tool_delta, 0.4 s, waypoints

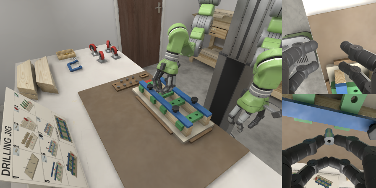R 88 450 612, -24 94 -24, 71 1 -70, 10, tips 18 -12 145, 18 14 146, -18 4 142, -18 -6 142. L 380 470 416, 0 100 0, -94 0 -34, 33, tips 19 24 147, 18 -25 147, -18 -24 147, -18 24 147. Base. Camera 1481, -1 61 79, 100 1 0

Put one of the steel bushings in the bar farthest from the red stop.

R505625505497500495490t500527484i500459472m500471479r500530479 Lt500500500i500500500m500500499r500500500 B500500500
